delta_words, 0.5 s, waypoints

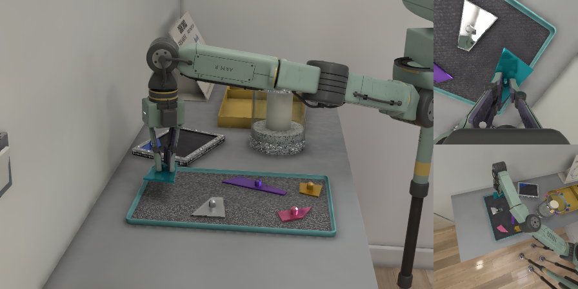R -108 575 1415, 0 100 0, -93 0 -37, 13. Base. Camera 661, 1 35 94, 100 -2 0

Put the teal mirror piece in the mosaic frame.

R right 17 up 30 away 167 ccw 31 close 13 B500500500
